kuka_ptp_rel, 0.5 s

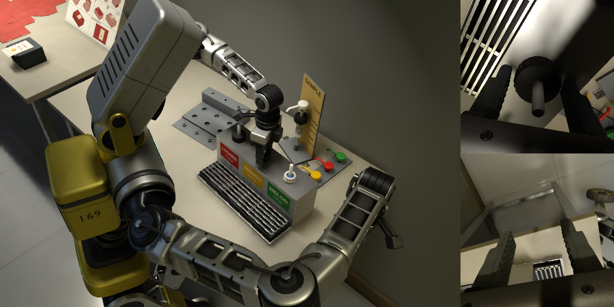R joints 124 60 -121 96 -74 87 -76, 449 -340 243, 0 0 -100, -96 -29 0, 50. L joints 102 23 -106 97 100 -78 19, 434 61 169, 0 0 -100, 79 61 0, 54. Torso joints 403. Base. Camera -2 -694 1062, 28 64 -72, 92 -40 0

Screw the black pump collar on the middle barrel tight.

R: PTP_REL {A1 -0.16, A2 0.05, A3 -0.08, A4 0.11, A5 -0.12, A6 -0.23, A7 0.05}
L: PTP_REL {A1 2.17, A2 -0.60, A3 -3.00, A4 0.10, A5 1.85, A6 2.40, A7 57.21}
SET_torso({t1 1.8})
